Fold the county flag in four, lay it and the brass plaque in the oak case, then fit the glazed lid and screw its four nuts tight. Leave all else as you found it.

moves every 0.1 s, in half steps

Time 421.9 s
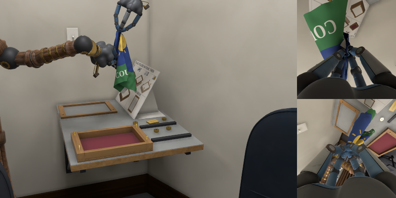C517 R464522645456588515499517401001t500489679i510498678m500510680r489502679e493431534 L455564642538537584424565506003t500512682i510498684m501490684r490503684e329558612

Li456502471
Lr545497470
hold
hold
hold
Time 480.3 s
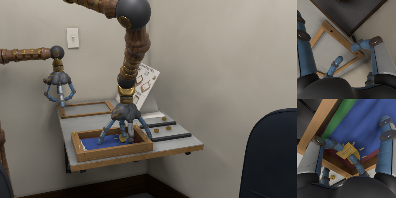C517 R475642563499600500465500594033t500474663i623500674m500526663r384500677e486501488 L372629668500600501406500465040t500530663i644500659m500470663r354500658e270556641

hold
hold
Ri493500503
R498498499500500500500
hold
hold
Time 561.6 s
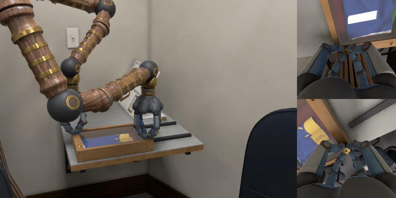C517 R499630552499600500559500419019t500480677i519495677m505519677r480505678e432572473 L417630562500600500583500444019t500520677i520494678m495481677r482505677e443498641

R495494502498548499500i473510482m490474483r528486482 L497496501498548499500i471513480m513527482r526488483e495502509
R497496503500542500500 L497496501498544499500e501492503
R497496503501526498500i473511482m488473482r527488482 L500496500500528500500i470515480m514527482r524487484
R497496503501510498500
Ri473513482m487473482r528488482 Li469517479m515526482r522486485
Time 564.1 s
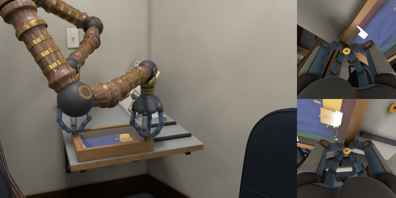C517 R499629552501600500600499493028t500477677i523499677m500524677r476499678e445563463 L417629562500600500596500527029t500524677i527497679m499476677r477501677e422523659

R497496501501472503500t500498501i502500501m500501501r498500500 L498498499500472500500
Lt500501500i500501500m500498500r498499500
R498500499500500500500m500502501 Lt500502500i500502500m501498501r497499501
Lm501498501
Rt500498501i501501501m500501501r499501501 L497500501t500501501i500502500m501498501
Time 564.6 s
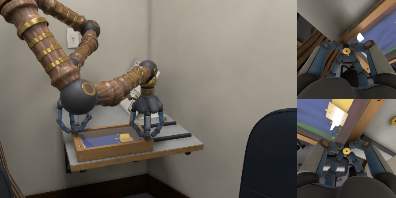C517 R499629552500600500600500505031t500475678i525499678m500526678r474499678e447562462 L417629562500600500592500539033t500527678i527499679m500474678r474500678e420526660

R500496500500502500500t500504501i495501501m500495501r505501501 Lt500495501i495501501m500505501r504500501
Rt500509501i491501501m500490501r510501501 L497500501501502498500t500489500i489501500m500510500r510500500
R499498502500504500500t500505498i491500496m500491496r509500496 L497500501501504498500t500497498i495500498m500506498r505500498
Rt500501500i497500499m500498499r502500499 L497500501500504500500t500491495i485500492m500515492r515500492
R497500501500502500500t500508495i488500493m500487493r513500493 Lt500483489i476500484m500524484r525500484
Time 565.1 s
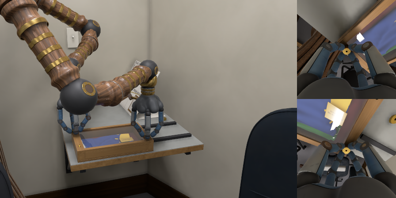C517 R499629552500600500600500503023t500479679i520500679m500522680r478500680e447562462 L417629562501600501593499537024t500522679i521500679m500479679r478500679e420526660

R497498501500504500500t500516492i477501488m500477488r524501487 L497498501500504500500t500479488i472500482m500528482r529500481
R498498499501524498500t500523487i468501480m500467480r534501479 L496496500500524500500
R498496499501552498500e477520517 L496496499500552500500t500481489i473501483
R497496501500562500500i469501480 L496496499500562500500i474502483m502526483r528498482
R497498501500554500500i469503479m496469480r531497480 L498496499498554499500i475504484m505526484r529496482
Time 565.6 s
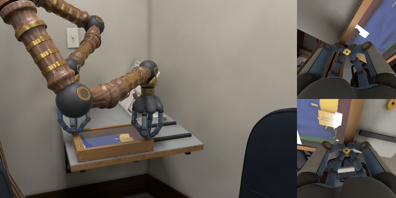C517 R499629552500600500596500472019t500481678i519496679m505520679r481504678e442566465 L417630562501600501600499506020t500520678i518496677m495481677r480504677e427519656

R497496501500544500500i469506479m493469480r530494481 L496496500499544502500i476507484m508526483r529493481
R497496501499540497500i469508479m490469480r529491481e488510515 L497496501499540502500i475510483r527491482
R497496501499536497500t500521487i470510480m489470480r530489480 L497496501500538500500i473512483m509525484r526489484
R498496499500532500500i472512481m488470480r531486479 L498496499500534500500i473515483m511525484r525488484
R498496499500524500500i473514482m487470480r531484479 L498496499500524500500i473517482r525487483
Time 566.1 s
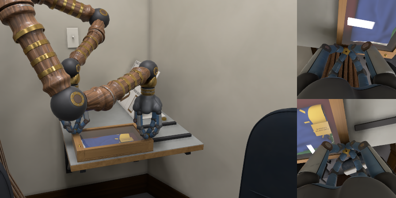C517 R499629552500600500580500439018t500481678i516493677m507519678r480509678e437570469 L417630562500600500595500470019t500520678i519492677m494482677r482506677e434510652

Ri473515482m486470480r531481479 L498496499i473519482m513525483r525486483
Ri474517482m484471480r531480479 L498496499
Rt501521487i474518482r532478478 Lt499480487i472521481m513524484r524490484
Rt501521487i474519482m483471480r532477478 Lt499480487r522492485
Rt501520488i475517483m485471481r532479479 Lt499481488i470520480m509523485r521494486
Rt500510495i487506493m496486493r517489492 Lt500491495i484509492m504511494r510496495
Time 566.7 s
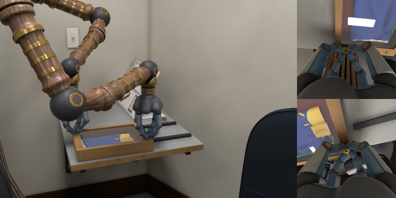C517 R499629552500600500577500437018t500482678i516494677m507519678r480508679e436570470 L417630562500600501594500466018t500520678i522492678m497482677r484501676e434509651

Rt500499500i500499500m501500500r501500500 L500496500498500499500t500500501i499500500m499500500r499500500
R497496503500500500500i501500500m500501500r499500500 L500496500498498499500t500501500i501500500m500499500
R497498503500498500500t500498500i502501500m499502500r498500500 L498498499500498500500t500502500m500498500r498500500
R498498499500486500500t500498499i502501499m499501499r498498499 L499498502500476500500t500502499i501502499m501498499r498500499
R497498497500468500500t500497500i503501500m499502499r498498499 L499498504500444500500t500503499i502502499m501497499r497500500
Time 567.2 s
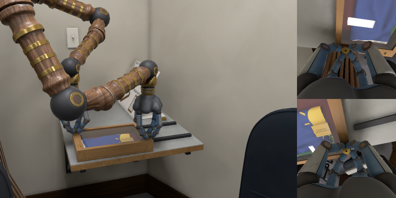C517 R499629552500600499579500438023t500479678i518493678m508522679r477510679e437569469 L417629562501600500595500469023t500523678i525491679m496480677r482501676e433511652

R498498499501456498500t500495500i508503500m496506499r495495499e527482480 L499500504500422500500t500502500
R497498501502450501500i508505501m495506500r496494500 L497500501500414500500m500499500
R499498497500448500500t500496501i506505501m495504501r497494501 L498500499500412500500i501501501m500498501r497500501
R498498499500448500500i503504501m496502501r499495501 L497500501501412498500e427574528
R497498501500448500500 L497500501501412498500t500501500i500503501m501498501r497499501
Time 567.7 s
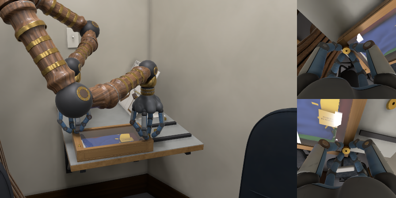C517 R499629552501600500599499483034t500473679i526499678m502527679r473502679e443565464 L417629563500600500586500551029t500525678i527493678m497477677r478501677e416529662

R498498499500448500500e536470484 L496500499501412498500i500504500m502497501r497499501
R498498499501462503500 L498500499501436498500i500504500r497499501
L498500499501472498500t500501500i500503500m502498501r497500501
Lt500501501i501502500
Li501502500m501499501r498500501
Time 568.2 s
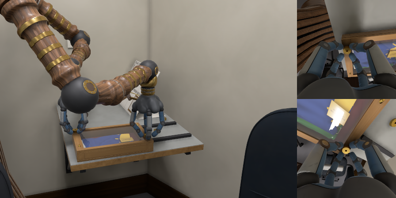C517 R499629552500600500599500510035t500473679i527500678m500527679r473501679e448560461 L417629562500600500554500584033t500526678i526498679m499474678r475500678e405540663

Rt500501500r501499500 L497498501i500502500
Rt500507500i495500500m500494500r507499500 L497498501500502500500t500495500i494501500m501505500r504500501
R496498500t500511500i489500501m500489500r511500500 Lt500489500i489501500m500511500r510500501
R496498500501502498500t500504498i495500498m500494498r506500497 L498498499500504500500t500496498i496500498m500505498r504500498
R497500501501504498500t500509494i486500492m500486492r515500491 Lt500491494i488500492m500513492r513500492
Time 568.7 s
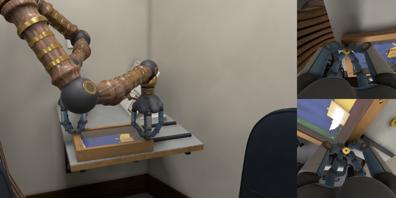C517 R499629552500600500600500509023t500479680i521500680m500522680r477500680e448561461 L417629563500600501555499583023t500523680i522499680m500480679r479500680e405539663

R497500501500504500500t500515489i479500485m499477484r525499483 L496500499500504500500t500484488i478501484m500521485r522500484
R497498501500504500500t500518489i476501484m499474483r529499482 L498498499500504500500t500480487i473501482m500525483r526500482
R497496501500506500500t500512493i484501491m498482490r521499488 L498494499500522500500t500481489i475501484m500523485r524500484
R497496501500510500500 L498494499500552500500r524500485
R498496499500512500500 L498494499500562500500
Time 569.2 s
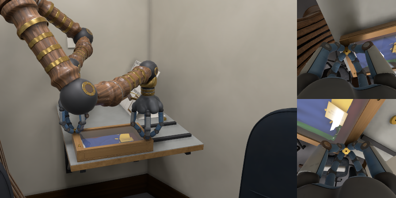C517 R499630552500600500600500503021t500480677i519499677m502520677r478500678e447562462 L417630562500600501571499570020t500521677i520497676m498482676r481502676e410535662

R498496499500512500500t500513493i483501490m497481489r522500487 L498494499500554500500i476505484m504523485
R497496501500512500500t500512493i485501491m496482489r521499488 L498494499500544500500i477508485m507523485r524495485
R497496501501510498500t500513492i483502490m496481488r522498487 L497494501497540501500
R497496501501510498500t500515491i480502488m496478486r525498485 L497494501497538501500i476512485m509522486r522491486
R497496501500510500500t500517490i477503486m495475485r528498483 L497496501500534500500i475514484m510522486r521489486
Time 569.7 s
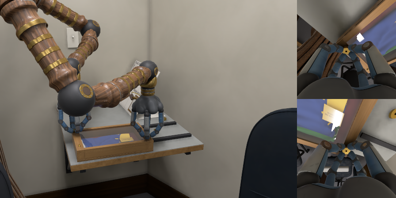C517 R499630552500600500600500493020t500480677i519498677m502520677r479501678e445563463 L417630563500600500594500534018t500521677i520492676m495483675r483506675e420525660

Rt500518489i476503485m495474483r529497481 L496496499500524500500t500482489i475516484r520488487
Li475517484m512521487r520487487
Lt500481488i475518483m512520487r519492487
hold
Li475517483m510519488r518497489
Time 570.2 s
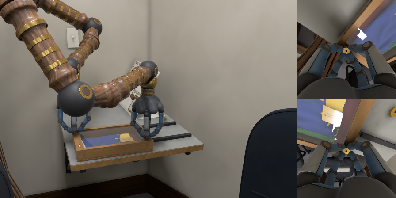C517 R499630552500600500600500491020t500480677i519498676m502520677r479501678e444563463 L417630562500600500597500525018t500522677i520493676m495484675r483499675e422523659

Ri477504485m494474483r529495481 Lt500490495i487505493m504509495r509497495
L498496499500500500500t500499500i500499500m499500500r500500501
Lt500501500i501500500m500499500r499500500
L497496501500500500500t500502500i501501500m501498500r498500500
L497498501500478500500t500502499i501501499m501498499r498499499
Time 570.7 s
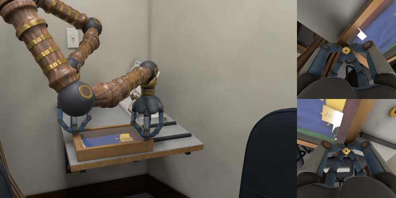C517 R499630552500600500600500491020t500480677i519498676m502520677r479501678e444563463 L417629562500600500596500528023t500524678i523492677m495481676r481500676e422523659

Ri477505486m493474483r529495481 L499498504500444500500i501501499
L499500504500422500500m500499500r499500500
L497500503500414500500i500501500
L497500501501412498500m500499500r499500500
L497500501501412498500m500499500e422572503
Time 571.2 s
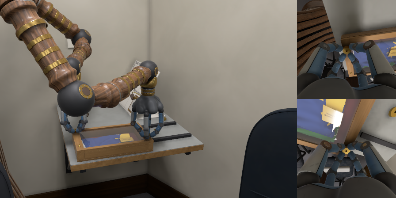C517 R499630552500600500600500491020t500480677i519499676m501520677r479500678e444563463 L417629563500600500550500587025t500525677i523493676m495480675r479499675e406538664

L497500501501412498500
L496500500502412501500
L496500500502436501500r500501500
Ri478504487m493474483r529494481 L498500499501472498500
hold
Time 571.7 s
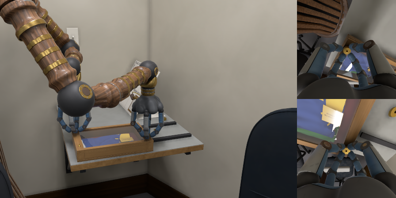C517 R499630552500600500600500491020t500480677i519499676m501520677r479500678e445564463 L417629563500600500497500600026t500525677i523493676m495479675r478499676e390552662

Lr501502500
Lt500503501i502503501m503496502r494502503
L497500501500502500500t500497501i498507502m505499503r493501503
Lt500491501i493506502m504505503
L497498501500504500500t500490501i492504501m502507502
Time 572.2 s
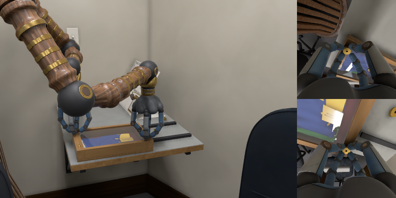C517 R499630552500600500600500491020t500480677i519499677m498520677r480498677e445564463 L417629563500600500498500600026t500523679i523499679m499478678r472500678e390552663

Rm498475484r529497481 Lt500497498i495501497m501505497r508500497
L498500499500504500500t500490492i485501489m501515489r521500491
L498502499500504500500t500482486i475501481m501526480r530500483
L498498499500522500500t500487491i484501489m501517489r517500491
L498496499500552500500t500488493i485502491m500515491r515500492
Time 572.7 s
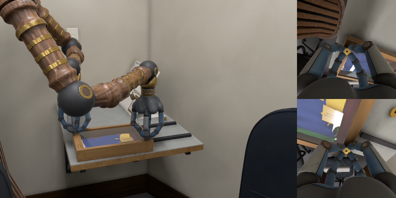C517 R499630552500600500600500491020t500480677i519499677m498520677r480498677e445564463 L417630563500600501507499600021t500522677i519498676m499482676r479501676e392550663

L498496499500562500500m500514491
L498496499500554500500i485505491m502514491r515497492
Ri478503486m499475484r529498481 L498496499498544499500t500486492i482506489m505517490r518495490
L498496499498540499500t500484491i480508487m507519488r520493488
L498496499500538500500t500482489i477509485m508522485r523492486
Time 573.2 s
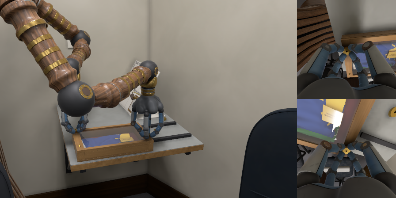C517 R499630552500600500600500491020t500480677i519499677m499520677r480499677e445564463 L417630563501600501555499583020t500521677i519494676m495482676r481506675e405540664

L498496499499534502500i477510485m509522485r522490486
L496496500499524502500t500483490i476513485m510522486r520489487
Li476515485m511522486r520487488
Rm500475484
Li476517484m512521486r519485488
R498496499i479503487m500476485r527498482 Lt500484491i476515484m510521487r519487488
Rt500509496i489501495m500488494r514499493 Lt500492496i488504494m504510495r509496495
